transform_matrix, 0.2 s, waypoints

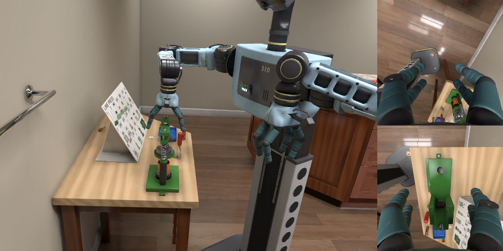R 357 -211 1011, 2 -1 -100, 87 -50 3, 112, tips 19 -66 131, 19 65 131, -19 65 131, -19 -65 131. L 303 278 1115, -1 0 -100, 98 -18 -1, 54, tips 18 35 131, 19 -35 131, -19 -36 131, -19 35 131. Base. Camera 865 711 1455, -51 -77 -39, -85 53 6
right matrix: 0.497 0.867 0.024 0.357 0.868 -0.497 -0.015 -0.211 -0.001 0.028 -1.000 1.011; gripper: 0.112; thumb: 0.019 -0.066 0.131; index: 0.019 0.065 0.131; middle: -0.019 0.065 0.131; ring: -0.019 -0.065 0.131
left matrix: 0.182 0.983 -0.008 0.303 0.983 -0.182 0.003 0.278 0.001 -0.009 -1.000 1.115; gripper: 0.054; thumb: 0.018 0.035 0.131; index: 0.019 -0.035 0.131; middle: -0.019 -0.036 0.131; ring: -0.019 0.035 0.131
base: 0.000 0.000 0.000

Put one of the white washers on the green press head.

right matrix: 0.599 0.801 0.002 0.356 0.801 -0.599 -0.013 -0.212 -0.009 0.010 -1.000 1.025; gripper: 0.094; thumb: 0.019 -0.054 0.131; index: 0.019 0.054 0.132; middle: -0.019 0.053 0.131; ring: -0.019 -0.054 0.131
left matrix: 0.182 0.983 -0.001 0.303 0.983 -0.182 0.002 0.278 0.002 -0.002 -1.000 1.115; thumb: 0.018 0.035 0.130; index: 0.019 -0.036 0.130; middle: -0.019 -0.035 0.131
